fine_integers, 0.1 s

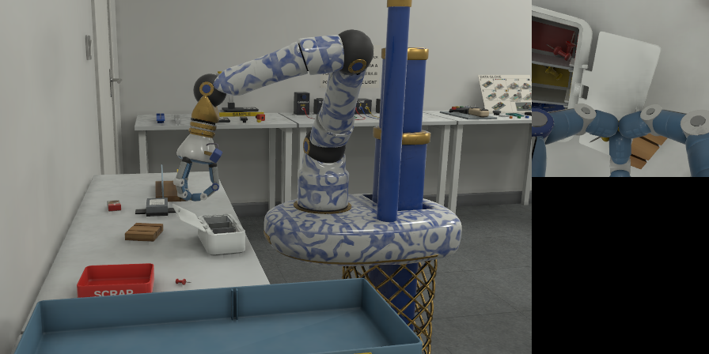R 449 180 111, 23 10 -97, 95 -24 20, 2, tips 0 -11 132, 7 4 132, -7 4 132. Base. Camera 594 1426 451, -25 -94 -22, -97 25 1
44922,17995,11126,23977,18992,3738,195,0,-1103,13154,686,370,13191,-707,395,13184,0,0,0

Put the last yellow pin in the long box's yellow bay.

40241,18073,8772,24635,19146,1549,0,0,-641,12874,-20,11,12641,-82,45,12624,-17,2,0
